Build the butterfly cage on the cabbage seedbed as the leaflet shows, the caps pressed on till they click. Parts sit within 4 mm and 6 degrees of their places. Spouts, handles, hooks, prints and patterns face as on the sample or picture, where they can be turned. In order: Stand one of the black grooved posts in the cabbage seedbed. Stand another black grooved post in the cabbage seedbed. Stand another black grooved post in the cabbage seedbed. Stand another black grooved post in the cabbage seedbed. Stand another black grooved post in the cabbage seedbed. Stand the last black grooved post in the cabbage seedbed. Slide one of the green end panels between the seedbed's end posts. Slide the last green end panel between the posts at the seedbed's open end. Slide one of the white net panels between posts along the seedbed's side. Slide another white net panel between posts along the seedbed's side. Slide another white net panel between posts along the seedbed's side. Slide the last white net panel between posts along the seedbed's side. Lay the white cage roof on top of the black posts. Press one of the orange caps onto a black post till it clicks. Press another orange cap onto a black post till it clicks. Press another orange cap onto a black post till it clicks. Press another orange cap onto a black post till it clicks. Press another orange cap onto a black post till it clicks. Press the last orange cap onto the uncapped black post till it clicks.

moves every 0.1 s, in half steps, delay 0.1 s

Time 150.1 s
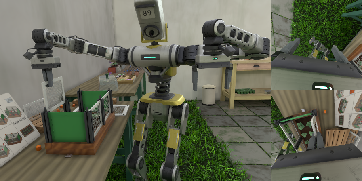C513 R402539455500600500401500512004e416494525 L570542419500600500400500500110e631507451

R500544500
R500552500
R500556500
R500556500
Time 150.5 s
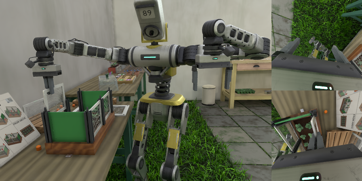C513 R402547455501600500401501512004e414498526 L570542419500600500400500500110e631507451

R500556500
R500556500
R500558500
R500556500
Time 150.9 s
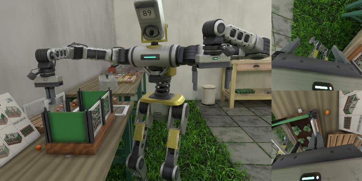C513 R402561455501600500401501512004e413503526 L570542419500600500400500500110e631507451

R500546500
R500536500
R500530500
R500524500
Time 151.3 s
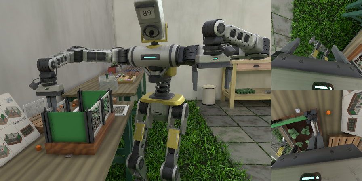C513 R402570455501600500401501512004e412507526 L570542419500600500400500500110e631507451

R500514500
hold
hold
R499508501
